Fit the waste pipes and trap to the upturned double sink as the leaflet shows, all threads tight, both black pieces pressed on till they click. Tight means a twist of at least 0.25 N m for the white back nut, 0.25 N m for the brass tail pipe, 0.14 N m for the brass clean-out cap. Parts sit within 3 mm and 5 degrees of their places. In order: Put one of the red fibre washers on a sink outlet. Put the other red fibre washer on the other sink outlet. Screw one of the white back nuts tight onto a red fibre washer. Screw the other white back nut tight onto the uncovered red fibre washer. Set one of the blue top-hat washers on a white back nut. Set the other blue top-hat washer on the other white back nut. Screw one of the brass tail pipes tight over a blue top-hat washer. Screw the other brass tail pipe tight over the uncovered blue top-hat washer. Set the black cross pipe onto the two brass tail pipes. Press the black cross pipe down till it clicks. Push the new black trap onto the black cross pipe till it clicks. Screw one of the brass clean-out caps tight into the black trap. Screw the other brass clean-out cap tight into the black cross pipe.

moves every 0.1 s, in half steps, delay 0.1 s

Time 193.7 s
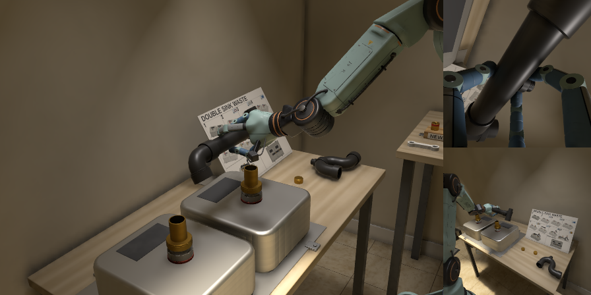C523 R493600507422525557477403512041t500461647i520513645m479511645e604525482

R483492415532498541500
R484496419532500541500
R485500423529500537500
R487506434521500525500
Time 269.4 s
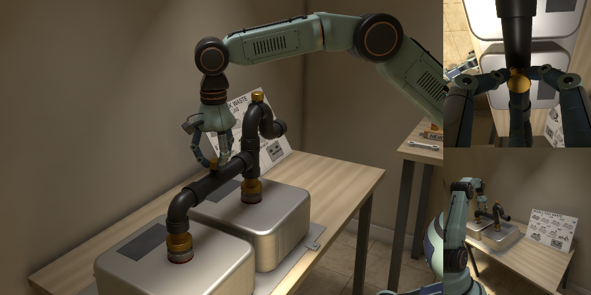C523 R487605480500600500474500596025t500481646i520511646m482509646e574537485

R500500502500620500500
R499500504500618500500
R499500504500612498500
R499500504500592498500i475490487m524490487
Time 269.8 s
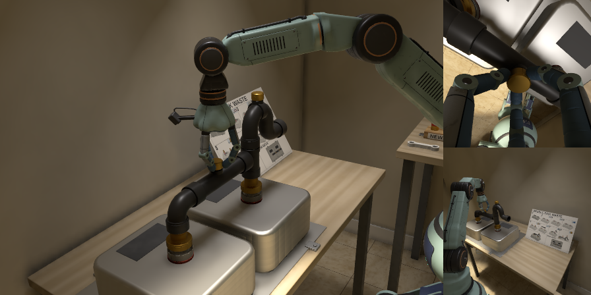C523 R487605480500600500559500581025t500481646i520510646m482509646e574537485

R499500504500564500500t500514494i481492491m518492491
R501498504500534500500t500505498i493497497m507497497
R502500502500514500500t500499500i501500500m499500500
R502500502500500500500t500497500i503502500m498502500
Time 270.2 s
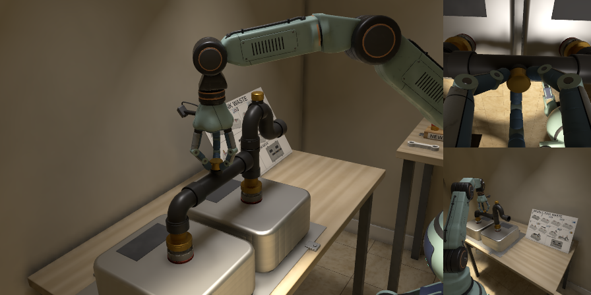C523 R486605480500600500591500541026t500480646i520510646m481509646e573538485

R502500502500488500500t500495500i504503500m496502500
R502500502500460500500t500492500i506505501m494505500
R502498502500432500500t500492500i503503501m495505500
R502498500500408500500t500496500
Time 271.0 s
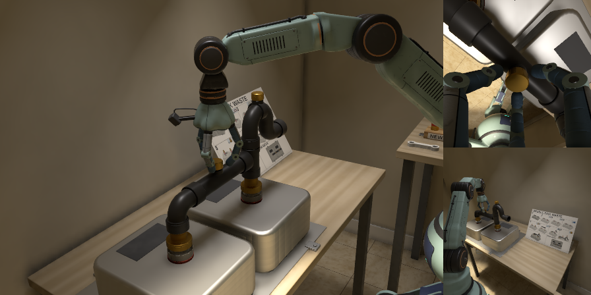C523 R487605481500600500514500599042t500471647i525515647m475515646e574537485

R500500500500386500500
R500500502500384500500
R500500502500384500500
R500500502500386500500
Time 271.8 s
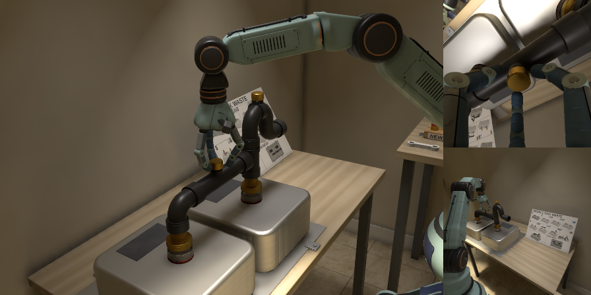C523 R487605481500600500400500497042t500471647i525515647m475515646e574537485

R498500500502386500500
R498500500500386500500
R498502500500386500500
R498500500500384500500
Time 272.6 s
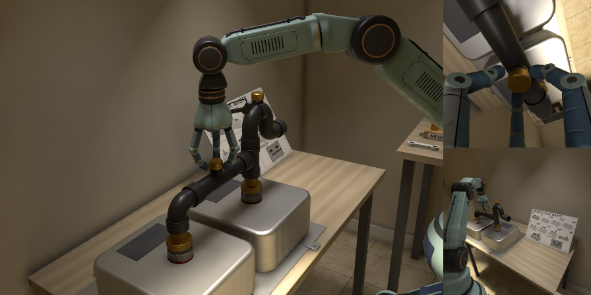C523 R486605481500600500503500400036t500474647i523513647m477514647e573538485

R500500500502468500500t500505500i495498500m504497500
R500500500502488500500t500505500i498499500m504497500
R498500500500496500500t500505500i500500499m500500499
Rt500507497i490494495m509495496
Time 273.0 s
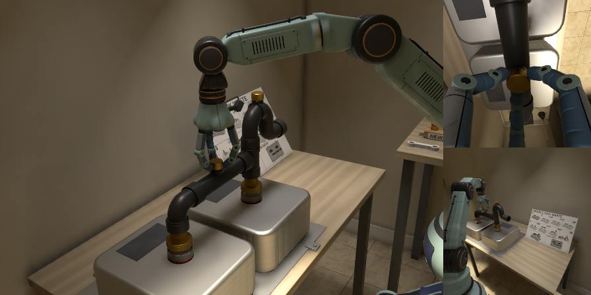C523 R486605481500600500532500405029t500479647i520512647m480511647e573538485

Rt500513493i481488490m517491491
R500500500500506500500t500513493i480488490m518490491
R500500500500528500500
R500500500500556500500i482490491
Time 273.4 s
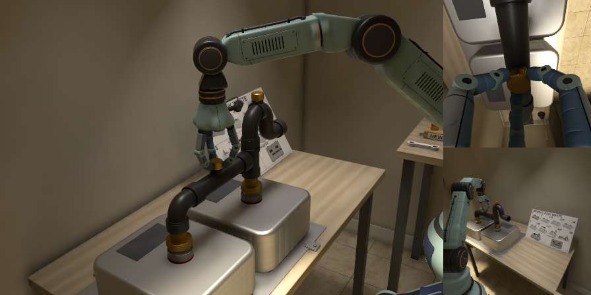C523 R486605481500600500527500404026t500481646i519511646m481511646e573538485

R500500500500586500500i481490490
R500500502500608500500i480490490m517490491
R502500502500614500500t500514493i477489488m519488489
R502500502500616500500t500516492i475488487m521487488
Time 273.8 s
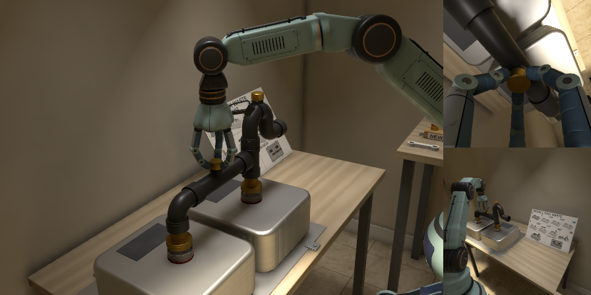C523 R486605481500600500471500404026t500481646i520510646m482511646e573538485

R502500502498618500500t500517491i473488485m522486486
R502500502498620500500
R502500502500620500500m521486487
R500500500500620500500i474488485
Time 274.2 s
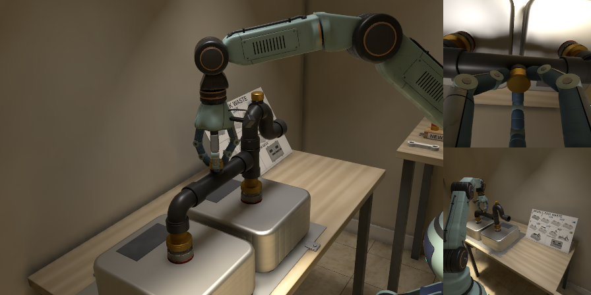C523 R487605481500600500404500473025t500481646i520511646m483511646e574537485

R500500502500618500500
R500500502500616498500
R500500502500618498500
R502500502500618500500
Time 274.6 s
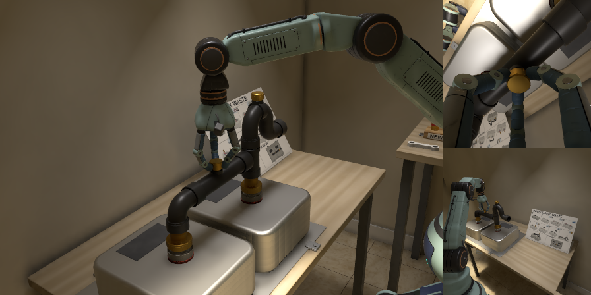C523 R487605480500600500419500559025t500481646i519511646m483511646e573538485

R502500502500618500500
R502500502500618500500
R500500502500618500500
R500500502500618500500
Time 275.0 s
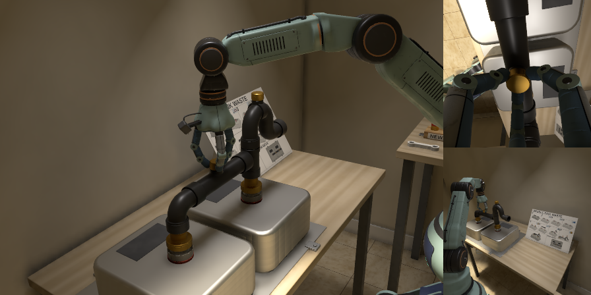C523 R487605480500600500484500599025t500480646i519510646m483511646e574537485

R502500502500618498500
R502500502500614498500i474489486
R502500502500592500500
R502500500500564500500t500514493i480492490m516489491
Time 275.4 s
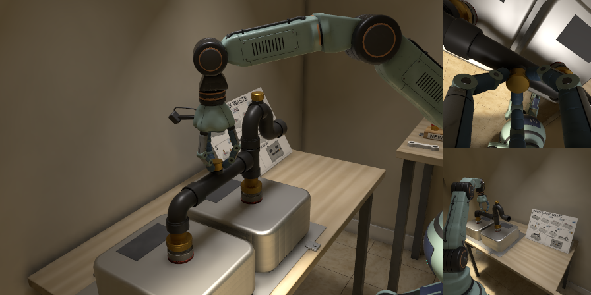C523 R486605480500600500566500576025t500480646i519510646m482510646e573538485

R502500500500536500500t500505498i493497497m506496497
R502500500500514500500t500499500i501500500m499501500
R502500500500500500500t500497500i503501500m498502500
R502500500500488498500t500496500i504503500m496503500
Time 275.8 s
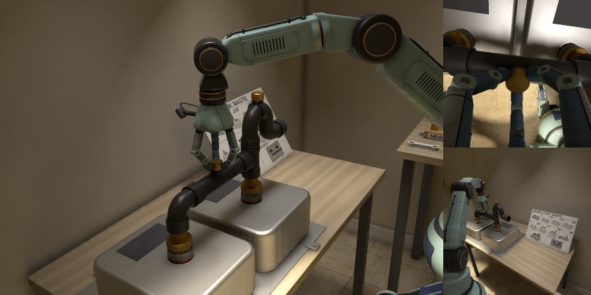C523 R486605480500600500586500551028t500478646i520511646m481511646e574537485

R502500500500460498500t500493500i505504500m494504500
R500498500500432500500t500493500i504503500
R500498500500408502500t500496500i502502500
R502500500500392500500t500499500
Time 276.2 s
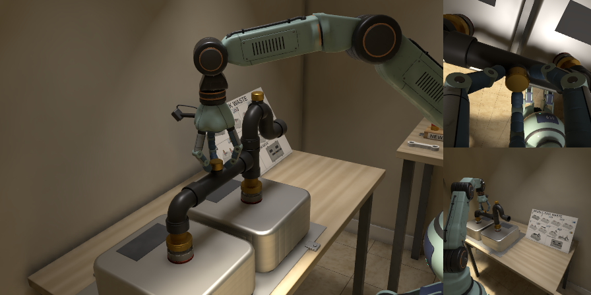C523 R487605480500600500568500574040t500472646i525514646m476514646e573538485

R502500502500388500500
R500500502500386500500
R502500502500384500500
R502500500500384500500
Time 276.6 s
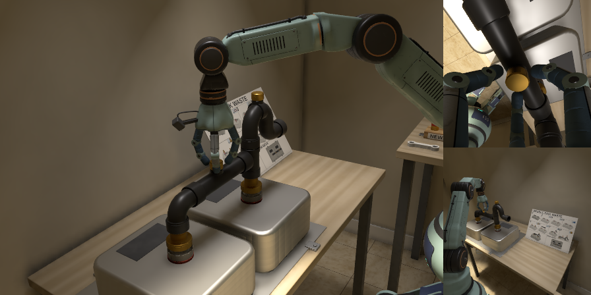C523 R487605481500600500481500598042t500471646i525515646m475515646e574537485

R500500502500384500500
R500500502500386500500
R500500502500388502500
R500500500500384502500
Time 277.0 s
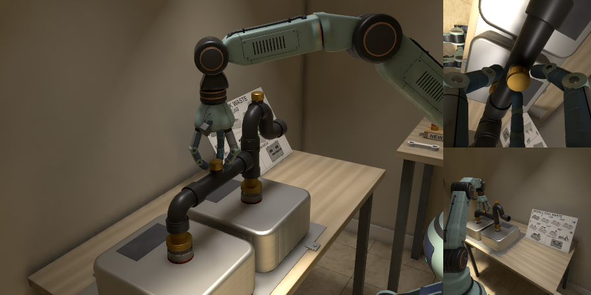C523 R487605481500600500412500548042t500471646i525515646m475515646e574537485

R498500500500386500500
R498500502502386500500
R498500502502388500500
R500500500500386500500
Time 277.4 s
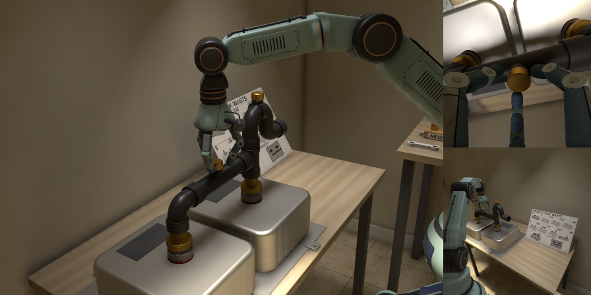C523 R487605481500600500403500474042t500471646i525515646m475515646e574537485

R498500500500386500500
R498500500500384500500
R498500500500386500500
R498500500500390500500t500504500i496498500m503498500
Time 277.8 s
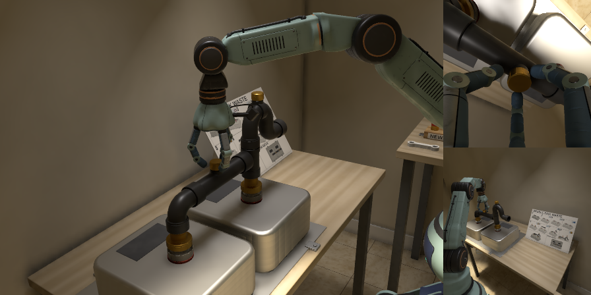C523 R486605481500600500457500410042t500471646i525515646m475515646e573538485

R500500498502402500500
R500500498502418502500t500504500i496498500
R500500500500446502500t500504500i496497500m503498500
R500500500500470500500t500504500i496497500m503498500
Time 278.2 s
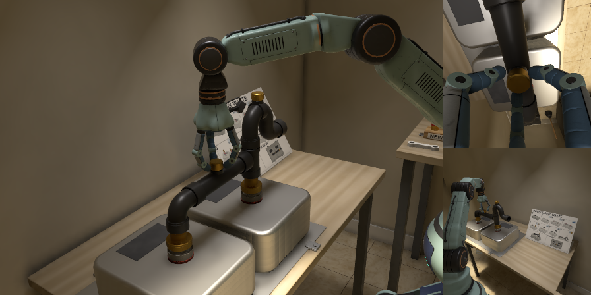C523 R486605481499600500534500406035t500475646i521513646m477513646e573538485

R500500500500486500500t500504500
Rt500504500i501500500m503498501
Rt500504500m503498500
Rt500503499i494496498m504498499
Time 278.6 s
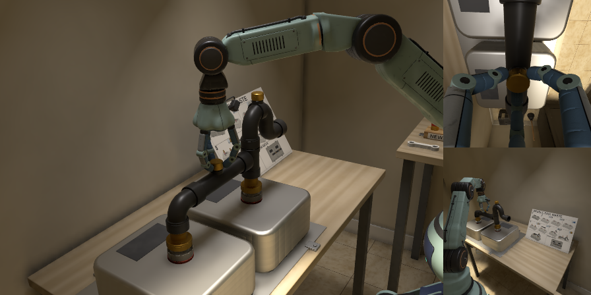C523 R486605481499600500543500410029t500479647i521512647m480511647e573538485

R500502500500504498500t500508496i485491493m512494494
R500502500500528498500t500515493i477487488m519489489
R500502500500556500500t500518491i475486485m523487486
R500500502500582500500
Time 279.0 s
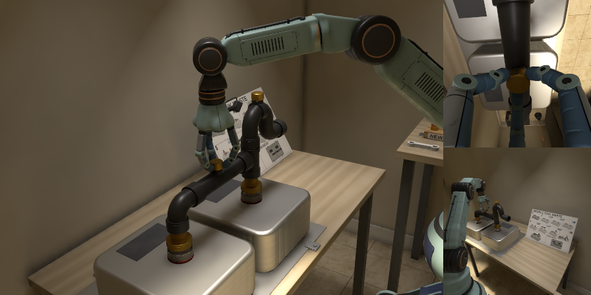C523 R486605481500600500523500403025t500481646i519510646m482511646e573538485

R500500502500600500500
R500500502500604500500t500518491i474486484m523486486
R500498502500608500500t500520489i471485481m525484483
R500500502500606500500t500523487i468483478m528482480
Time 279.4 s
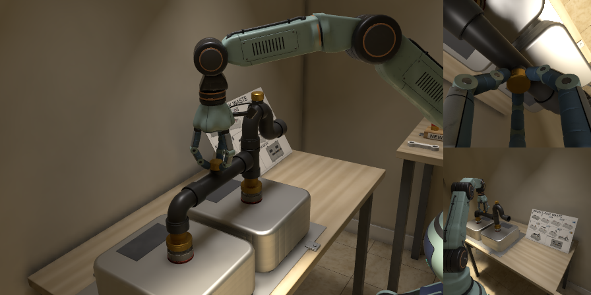C523 R487605481500600500448500414024t500481646i519510646m482511645e573538485

R502500502500608500500t500524486i466483476m529481479
R502498502500608500500
R502498502500610500500
R502498502500608500500
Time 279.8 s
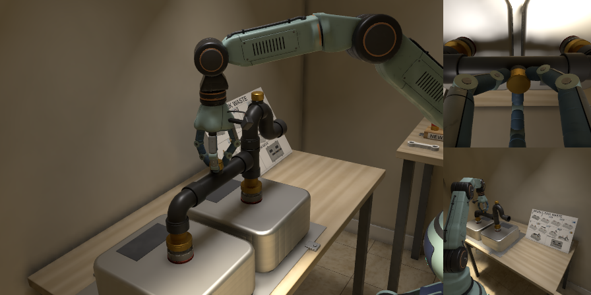C523 R487606481500600500402500480024t500482645i519510646m483511645e574537485

R500498502500606500500
R500498502500606500500
R502498502500606500500
R502498502500610500500
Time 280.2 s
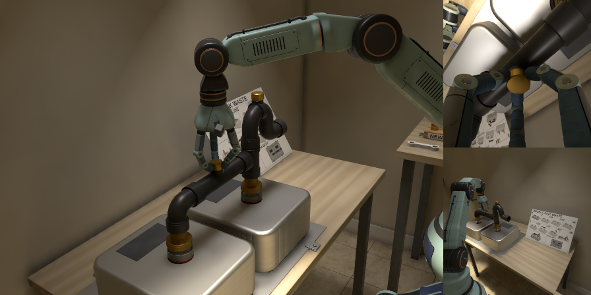C523 R487606480500600500412500548024t500481645i519510646m483511645e574537485

R502498502500608500500
R502498502500608500500
R502498502500610498500
R502498502500606498500
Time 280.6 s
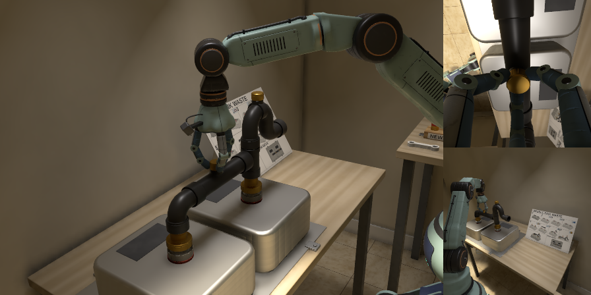C523 R487606480500600500486500599024t500481646i519510646m483511645e573537485

R502498502500604500500
R502498502500594500500
R502498502500582500500i466485477m528482480
R502498502500570500500
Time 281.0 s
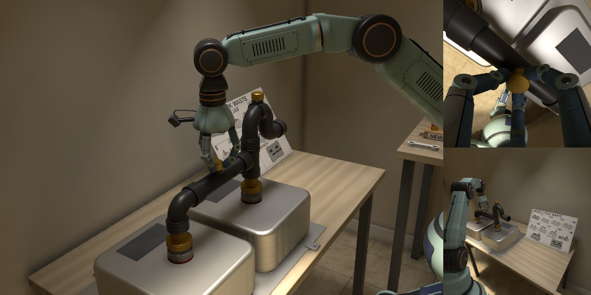C523 R486606480500600500554500584024t500481646i520508646m484512645e573538485

R502498502500556500500
R502498502498542500500i464488477m525479480
R502498502498532500500
R502498502500518498500t501524486i463490477m524477480
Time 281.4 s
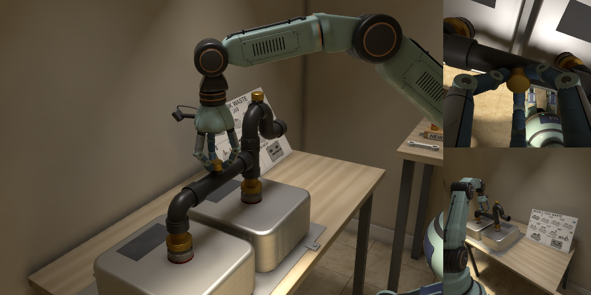C523 R486606480500600499579501562024t500481646i521506646m485513645e574537485

hold
Rt501524486i462492477m523476480
R501498504500502500500
R501498504500504500500t501524486i461493477m523475480
R502498502500510500500
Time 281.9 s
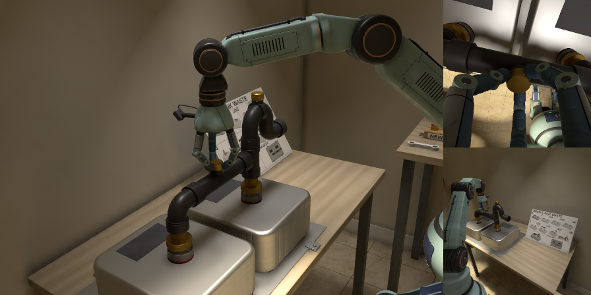C523 R486606480500600500580500560024t500481646i521506646m485513645e573538485

R502498502500516500500t501524485i461494476m522474479
R501498504500514498500t501524485i460495476m522473479
Rt501525485m521472479
Rt501525486i462497477m523471478
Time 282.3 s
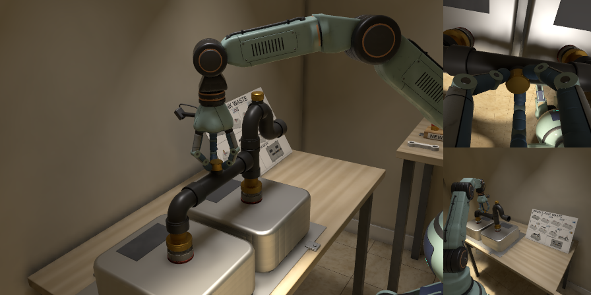C523 R486606480500600500584500554024t500481645i518506645m483514645e573538485

Rt501525486m523470478
R504496499500500500500t501519490i470496483m522478483
R504496499500490500500t500507497i490498496m507492496
R504498499500480500500t500499500i501500500m499501500
R504498499500484500500t500497500i502502500m497502500
